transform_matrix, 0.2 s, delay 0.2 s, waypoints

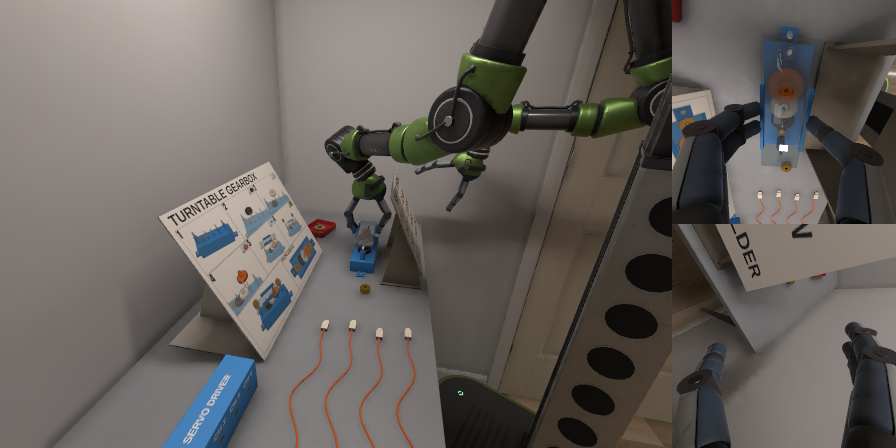R 357 -146 172, 68 19 -71, 68 18 71, 126, tips 0 -75 146, 12 74 147, -12 74 147. L 434 100 96, 0 0 -100, -87 -49 0, 47, tips 0 32 145, 12 -32 147, -12 -32 147. Base. Camera -22 749 443, 61 -69 -39, -75 -66 1
right matrix: -0.260 0.685 0.681 0.357 0.966 0.181 0.186 -0.146 0.004 0.706 -0.708 0.172; gripper: 0.126; thumb: 0.000 -0.075 0.146; index: 0.012 0.074 0.147; middle: -0.012 0.074 0.147
left matrix: 0.491 -0.871 0.001 0.434 -0.871 -0.491 0.003 0.100 -0.002 -0.002 -1.000 0.096; gripper: 0.047; thumb: 0.000 0.032 0.145; index: 0.012 -0.032 0.147; middle: -0.012 -0.032 0.147
base: 0.000 0.000 0.000

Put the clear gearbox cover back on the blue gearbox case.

right matrix: -0.251 0.685 0.684 0.357 0.968 0.175 0.180 -0.146 0.004 0.707 -0.707 0.172
left matrix: 0.499 -0.867 0.004 0.434 -0.867 -0.499 0.006 0.100 -0.003 -0.007 -1.000 0.092; gripper: 0.032; thumb: 0.000 0.019 0.142; index: 0.012 -0.021 0.145; middle: -0.012 -0.021 0.145
